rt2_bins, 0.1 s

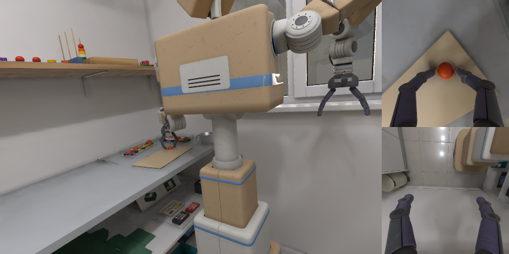R 248 -383 227, 0 0 -100, 0 100 0, 126, tips 0 -74 146, 0 74 147. L 240 534 24, 3 6 -100, 85 -53 0, 42, tips 0 30 146, 0 -29 147. Base. Camera -718 -367 381, 79 59 -18, 57 -81 -12

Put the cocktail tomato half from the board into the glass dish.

0 128 128 128 128 128 128 0 128 128 128 128 128 128 128 128 128 128 128 128 174 128 126 128 128 130 128 128 128 128
